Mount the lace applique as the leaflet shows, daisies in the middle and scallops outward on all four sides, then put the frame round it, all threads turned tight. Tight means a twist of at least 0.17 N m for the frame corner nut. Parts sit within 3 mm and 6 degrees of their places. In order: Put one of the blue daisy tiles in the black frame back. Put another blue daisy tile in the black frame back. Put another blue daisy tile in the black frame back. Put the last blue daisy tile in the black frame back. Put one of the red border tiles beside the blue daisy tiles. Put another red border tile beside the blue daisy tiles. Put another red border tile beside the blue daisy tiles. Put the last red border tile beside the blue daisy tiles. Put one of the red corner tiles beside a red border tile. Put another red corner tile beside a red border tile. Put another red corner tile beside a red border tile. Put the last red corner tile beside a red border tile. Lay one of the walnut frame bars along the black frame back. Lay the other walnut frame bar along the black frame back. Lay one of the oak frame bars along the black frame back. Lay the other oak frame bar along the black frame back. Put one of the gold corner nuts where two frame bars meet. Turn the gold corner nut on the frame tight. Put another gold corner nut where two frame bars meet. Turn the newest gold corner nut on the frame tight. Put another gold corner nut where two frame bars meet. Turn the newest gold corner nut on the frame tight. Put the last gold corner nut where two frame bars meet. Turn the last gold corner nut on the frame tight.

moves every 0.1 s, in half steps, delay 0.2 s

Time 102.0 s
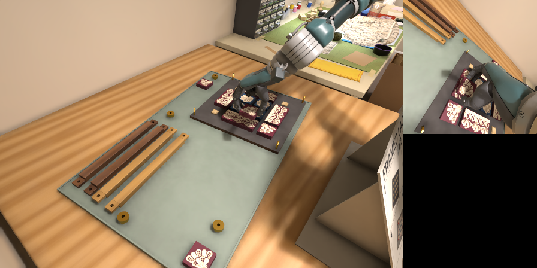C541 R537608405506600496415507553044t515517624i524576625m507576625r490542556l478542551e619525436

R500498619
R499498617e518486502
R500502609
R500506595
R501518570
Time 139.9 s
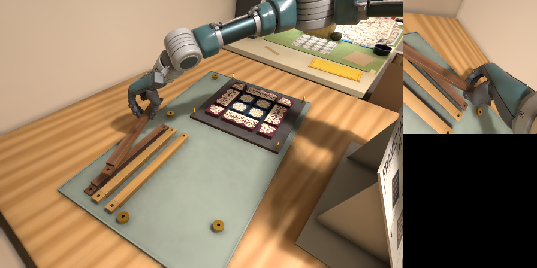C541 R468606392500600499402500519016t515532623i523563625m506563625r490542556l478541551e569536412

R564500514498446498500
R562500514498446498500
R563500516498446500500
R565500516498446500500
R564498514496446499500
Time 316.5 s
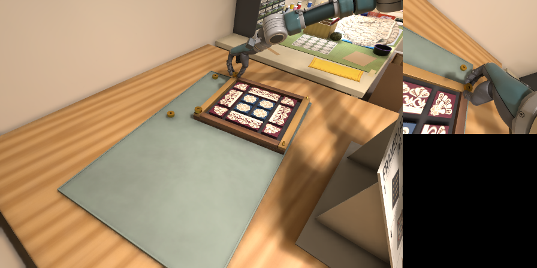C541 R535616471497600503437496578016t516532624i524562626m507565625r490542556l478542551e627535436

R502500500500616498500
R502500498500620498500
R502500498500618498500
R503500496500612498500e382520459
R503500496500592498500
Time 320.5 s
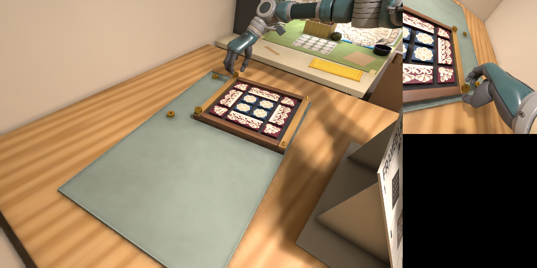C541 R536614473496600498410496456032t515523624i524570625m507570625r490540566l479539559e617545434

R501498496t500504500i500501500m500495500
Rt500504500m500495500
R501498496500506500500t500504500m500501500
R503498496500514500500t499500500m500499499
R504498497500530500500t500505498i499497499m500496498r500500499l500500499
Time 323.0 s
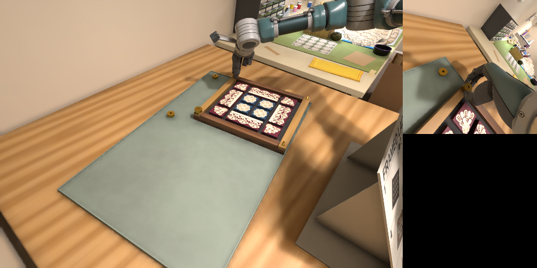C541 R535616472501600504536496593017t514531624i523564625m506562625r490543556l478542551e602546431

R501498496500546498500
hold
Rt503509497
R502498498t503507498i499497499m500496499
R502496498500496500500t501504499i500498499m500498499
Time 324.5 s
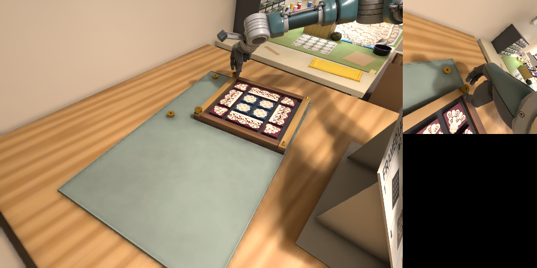C541 R535613472499600504469496595030t514524624i524570625m506570625r490541560l478540554e625539436

R502498500498426502500r500500502l500500502
R500496502500442502500r500500502
R500498502500448502500
R502498502500448502500l501500501
R502498502502450500500r500500501
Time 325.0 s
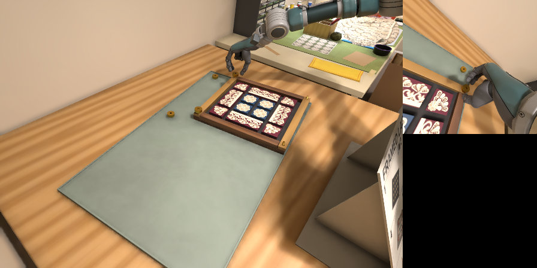C541 R536613472497600502415496552031t515523624i524570625m506570625r490540565l478540558e633535436

R502498498502450500500l500499501
R499496496500448500500
R499496496500446500500e479534495
R499498496500436500500
R504502497500420500500l501500500e430554489
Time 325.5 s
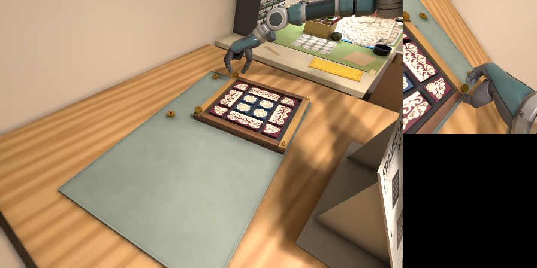C541 R536612473496600501400496508031t515523624i524570625m506570625r490540566l478539560e630539436

R499498496500424502500
R501500494500456502500
hold
R506496497500498500500
hold
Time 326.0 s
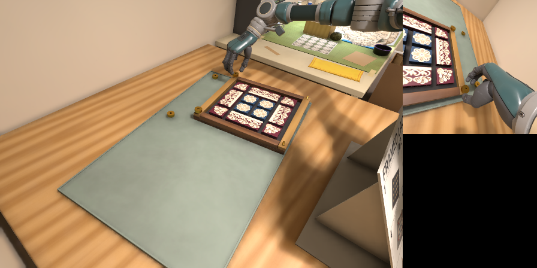C541 R536613472495600498410495457031t515523624i524570625m506570625r490540566l479539560e618547434

hold
hold
hold
hold
Re492490501
Re490480503
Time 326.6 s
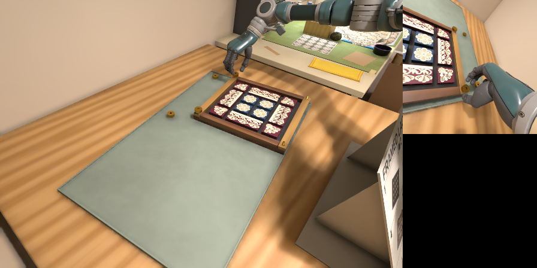C541 R536613472496600498410495457031t515523624i524570625m506570625r490540566l479539560e617547434

R502496498
Re488482504
hold
R500496498502500500500e486478502
Re486478500
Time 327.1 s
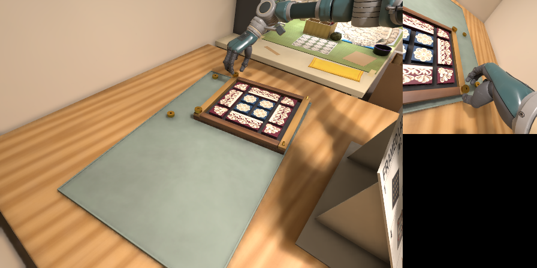C541 R536613473496600498410495456031t515523624i524570625m506570625r490540566l479539560e616542435

hold
R501498496e486488500
hold
hold
hold
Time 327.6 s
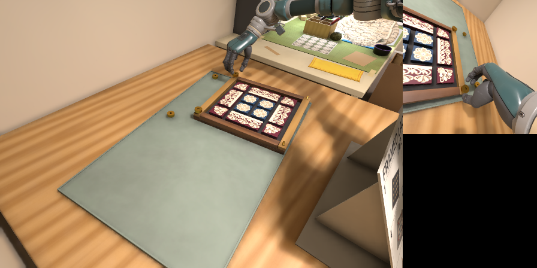C541 R536613472496600498410496456031t515523624i524570625m506570625r490540566l479539560e615537435

hold
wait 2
R503510496t500504500i500496500m500496500
R505522495
R505518495t500504500i500496500m500496500
Rt500504500i500496500m500496500
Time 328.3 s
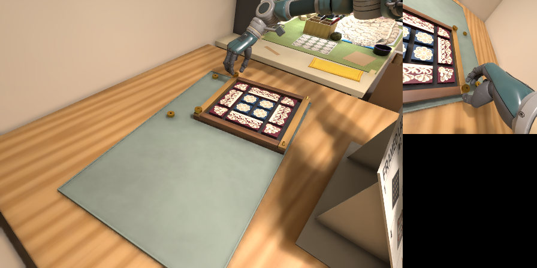C541 R536615472496600498410496456026t515526624i524567625m506567625r490540566l479539560e614538435

Ri500496500m500501500
Rt500503500i500496500m500501500
R504498497500506500500t500503500i500501500e500512502
R504498497500514500500t500503500e516512502
R504498497500530500500t500501500i500498500m500499500
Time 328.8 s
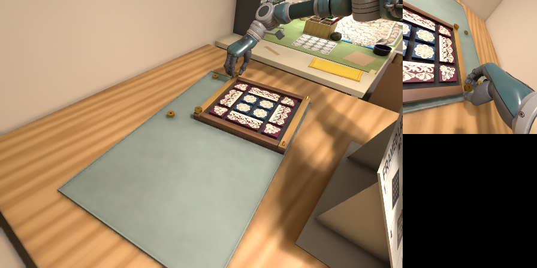C541 R536616472496600498409495458020t515531624i524564626m506567625r490540566l479539560e615539435

R501498496500544500500t500504499i499495499m500497499r500500499l500500499
R501498496500550500500t501507498i499493499m500495499r500500497l500500497
R502498498502552500500t501508497i499494498m500494498l501500497
R502498500502552500500t501508497i499494498r500500497
R502498500500552500500t501509497i499493498m499494498r500500497l501501497
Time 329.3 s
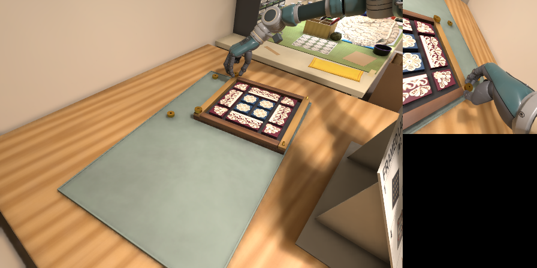C541 R536616472496600499401496490017t515533624i524563626m506567625r490540564l479539558e624537436

R502498500500550500500t501511497m499493498r500500497
R502498500500546500500r500500497l500500498
R502498500500542500500r500500497l500500498
R504498497502540500500l500500498
R504498497502540498500e498502500
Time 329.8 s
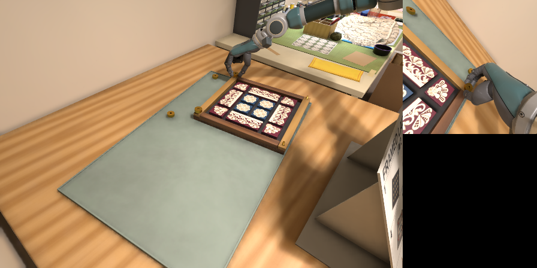C541 R536616472496600501407496537016t516533624i524563625m506566625r490540559l479539554e629530437

R504498499500542498500r500501498l500501499
R504500497500552498500
R502500498500568500500
R502498500502580500500t500510497i498492498r499502499l500501499e477546495
R502500500502592498500
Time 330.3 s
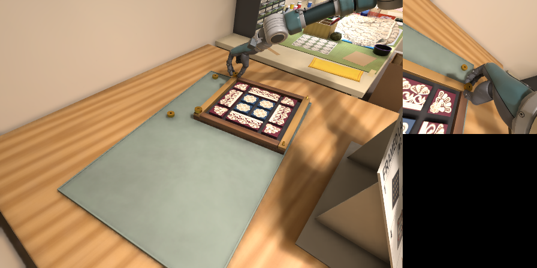C541 R536616471497600502433496574016t516533624i525563626m506566625r491540557l479541552e627531437

R502502500500614500500t500507498i499495498m501497498l500501499
R500500498500622500500t500508497r500501499e397534485
R498498498500620498500t501510497m500496498
R498498498500616498500t501511497i498495499
R499498496500610498500t502512497i498495499m500495499r500501500e383524457
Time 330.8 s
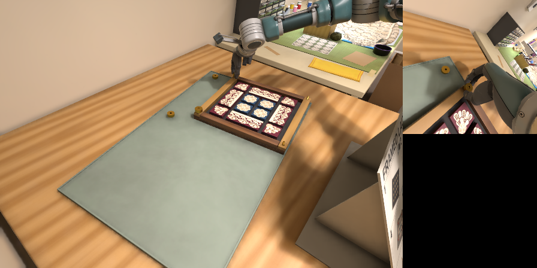C541 R535616472500600504525496597016t514532624i525562625m506566625r490542556l478542551e608541433

R501498494500588498500t502511497
R501498494502548498500t502511497i499493498
R503498494m500494498
hold
hold
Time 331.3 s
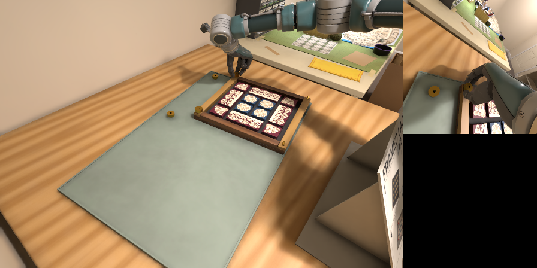C541 R535616472503600503577495563016t516533624i525563626m506566625r490543556l478542551e589545426

R501494496498488500500t500506498i498495499m500497499
R501490496498472500500t500501500i500499500m500499500
R504482497500440500500t500499500i500501500m500501500e561476530
R508474497500408500500t499499500i500501500m500502500e594462542
R510480497500394502500t499498500i500502500m500502500e608466538
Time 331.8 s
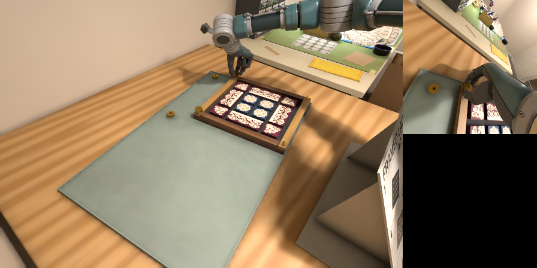C541 R535615472503600503561495579018t516532624i525564626m506567626r490543556l478542551e596543429

R506494497500390502500t499495500i500506500m500504500r500499502l500499501e604476526
R502500498500390500500t500493500i499506499m500504499r500498504l500498504
R502500498500392500500t500494500m500501499r500497505l501497504
R504498497500398502500m500499500r500499506l501499505
R504496497500404502500m500499500e559478502
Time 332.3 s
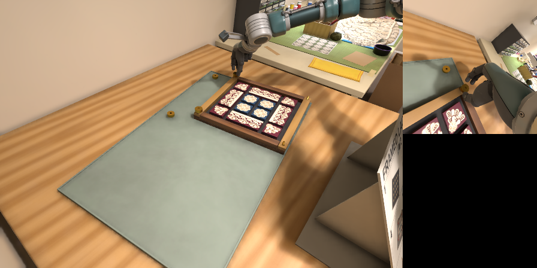C541 R537613472500600504469496595030t516525624i524570625m506571625r490541560l478540554e623536436

R504496497500418502500r500500504l500500503
R500496500500436502500
R502498500500446502500t500499500l500500502
R502496500500452502500r500500501
R502496500500452502500
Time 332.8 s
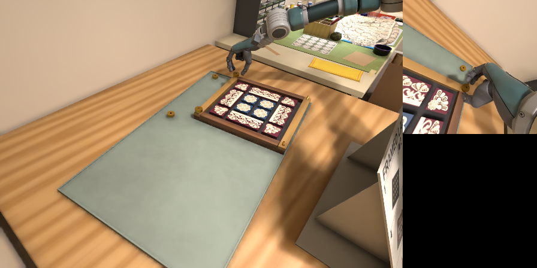C541 R537613472497600502415497553031t515524624i524571625m506570625r490540565l478539559e632532436

R502496498500452500500
R502498498500452500500
R499498496500452502500e488526498
R499498496500450502500
R501498496500438500500e465546495
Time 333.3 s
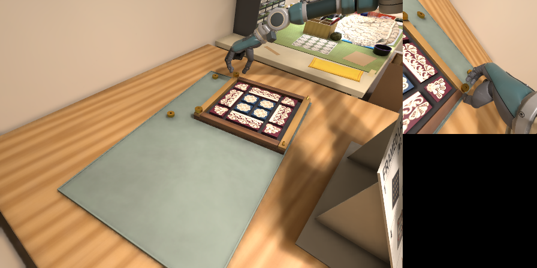C541 R537613473496600501401496516032t515523624i524571625m506570625r490540566l478539559e631533436

R502496498502422500500
R503502496500424500500
R499496496500456502500
hold
R503496496500498500500
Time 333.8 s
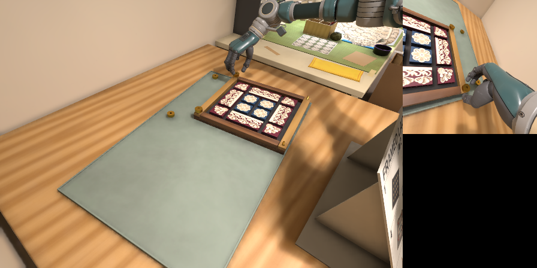C541 R537613473496600498409496459032t515523624i524571625m506570625r490540566l478539559e620543435

hold
hold
hold
R500512498502500500500i500499500
R500522498t500504500i500496500m500496500
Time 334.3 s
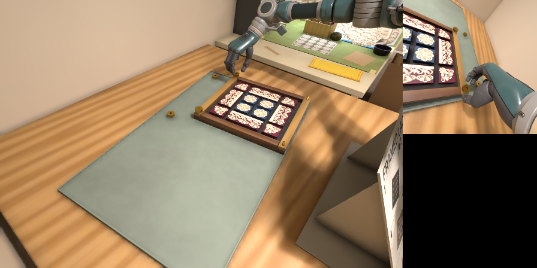C541 R537613472496600498410495456032t515523624i524571625m506570625r490540566l478539559e618544434

R500518498
Ri500496500m500496500
Rt500503500i500496500m500496500
Rt500503500i500496500m500496500
R501498496500506500500i500496500m500501500
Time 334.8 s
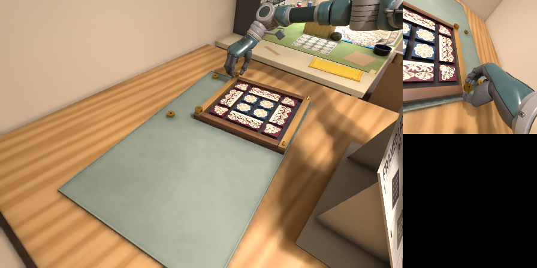C541 R537616473496600498410495456023t515527624i524565625m506565625r490540566l478539559e616546434

R501498496500514500500t499503500i500501500
R504498497500530500500t500502500i499499500m500499500
R504498497500544500500t501507498i499496499m500495499r500500498l501500499
R501496496500552500500t502511497i499492498m500492498r500500497l501500497
R502498498502554500500t502512497r500500497e537472505
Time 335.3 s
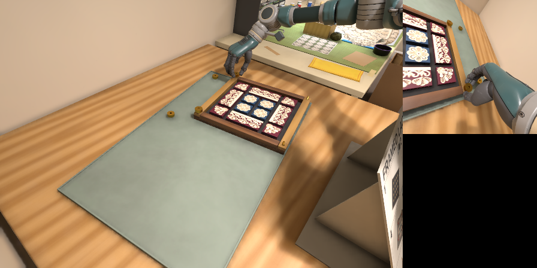C541 R537616472496600499403496476019t515530624i524564625m507565625r490540565l479539559e624544435

R502498500502556500500i499493498m499491497r500500497l501500497
R502498500500556500500t501511497r500500497
R502498498500554500500r500500497l500500498
R502498498500550500500r500500497l500500498
R502498498500548500500m500493497l500500498
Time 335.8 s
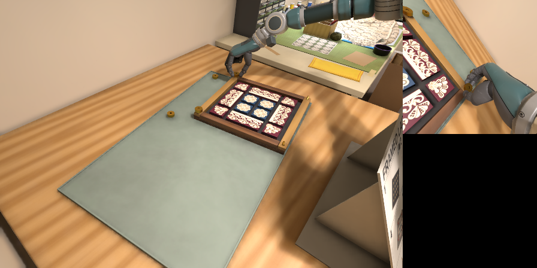C541 R536616472496600501403496525016t516532624i524562625m506564625r490540561l479539555e631537436

R502498498500548500500t500510497r500501497l500501498
R502498498500550500500l500501498
R502500498500558500500t500507498i499496499m499494498
R502500498502570500500r499501499l500501499
R502498498502578500500t500508498i499495499
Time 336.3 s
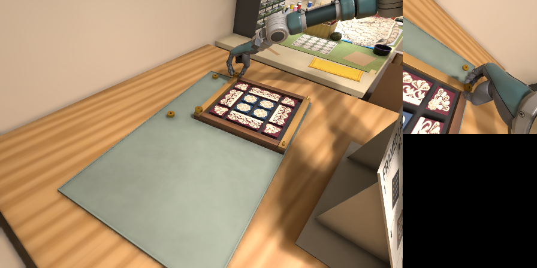C541 R536616472497600502425496566017t516531624i524562625m506564625r491541557l479540552e631536436

R502498498500592500500t500510497i499494498m500493497r499502499
R500500498500608500500
R500500498500618498500t500507498i499495499m500494498
R500498498500620498500t500508498i499496499
R501498496500616498500t500510497
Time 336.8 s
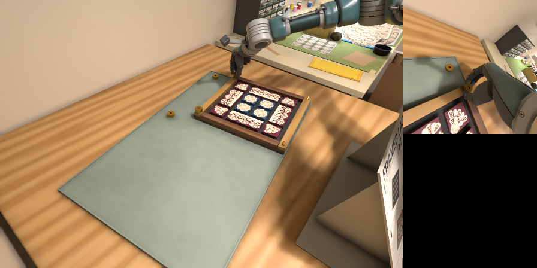C541 R536616472500600504505496600017t515531624i524562625m506563625r490543556l478541551e614544434

R501498496502612498500t501509498i499497499e381524455
R501498494500584498500t501508498m500495498
R503498494500540498500t501509498i499496499m500494498
R503498496500510500500t500510497i499494498m500493497
R503498496t500511497i498493498m500492497
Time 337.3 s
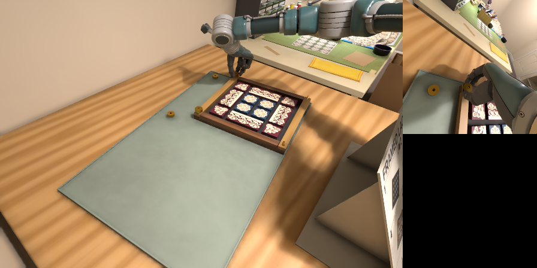C541 R536616473503600503576496564017t516531624i524563625m506564625r490543556l478541551e591549426

hold
R501496496500492500500t500506499i499497499m500496499
R501492496500484500500t500499500i501500500m499500500
R503486496500458500500i501501500m500501500
R504478497500422500500t499498500i500501500m500502500
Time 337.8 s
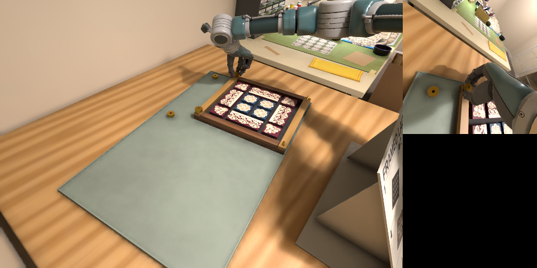C541 R536616472503600503574496567018t517531624i524564626m507564626r490543556l478541551e592549426

R506478499500400500500t499498500i499501500e602468539
R506488499500392500500t500496500i500504500m500503500r500500501l500500501e605466532
R504498497500390502500t499495500i500505500m500504500r500498504l500500503e602472523
R504500497500390502500t499496500r500499503l500499503
R502498500500396502500m500502500r500498506l501498505
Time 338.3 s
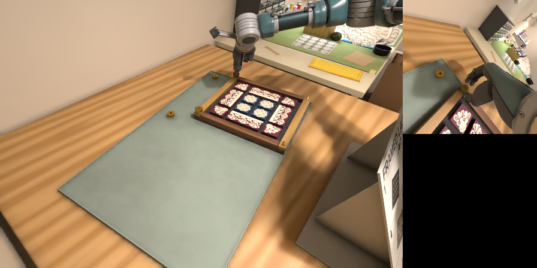C541 R536613472500600504497496600027t516526624i524568626m507568626r490542558l478541552e617542435

R502496500500402500500l501499503
R502498498500410500500t500499500r500500504l500500503e545474502
R504496499500426502500r500500502l500500502
R502494502499442504500r500500502
R502496502498448502500r500500502l501500501
